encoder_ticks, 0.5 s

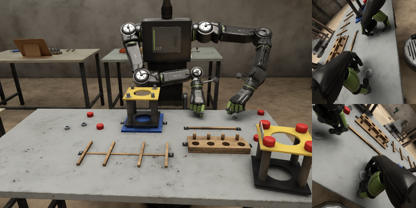R joints 45 -13 -91 87 8 -99 91, 337 185 798, 0 0 -100, 100 3 0, 24, tips 16 19 106, 16 74 108, 6 43 74, -10 40 66, -21 39 59. L joints 47 85 -78 105 115 -35 -61, 364 360 819, 0 0 -100, -53 85 0, 25, tips 16 -19 107, 16 -75 107, 6 -44 74, -10 -40 66, -21 -39 59. Torso joints 432. Base. Camera 1504 53 1359, -92 -8 -39, -7 100 -3
2561,1898,1017,3034,2140,926,3079,24,16,19,106,16,74,108,6,43,74,-10,40,66,-21,39,59,2579,3015,1164,3239,3351,1646,1351,25,16,-19,107,16,-75,107,6,-44,74,-10,-40,66,-21,-39,59,432,0,0,2048

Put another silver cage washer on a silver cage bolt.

2557,1899,1013,3028,2136,933,3081,19,17,23,106,17,70,108,6,43,74,-10,40,66,-21,39,59,2579,3014,1164,3238,3352,1646,1350,25,16,-18,107,16,-74,107,6,-44,74,-10,-40,66,-20,-38,59,432,0,0,2048
